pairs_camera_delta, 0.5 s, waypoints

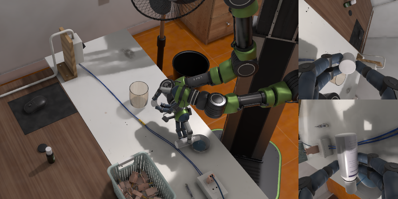R 162 174 1849, 22 97 12, -31 -4 95, 26, tips 0 -21 144, 12 22 146, -12 22 146. L 34 9 1698, -80 19 57, -47 -80 -38, 16, tips 0 18 144, 12 -17 146, -12 -14 146. Camera 1593, 3 -64 -77

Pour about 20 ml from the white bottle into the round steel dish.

R: position x=+0 y=+0 z=+0 grip=-15 thumb thumb_x=+0 thumb_y=+27 thumb_z=-13 index index_x=+0 index_y=-21 index_z=-8 middle middle_x=+0 middle_y=-24 middle_z=-10 | L: position x=+0 y=+0 z=+0 grip=-15 thumb thumb_x=+0 thumb_y=-17 thumb_z=-7 index index_x=+0 index_y=+20 index_z=-9 middle middle_x=+0 middle_y=+12 middle_z=-5
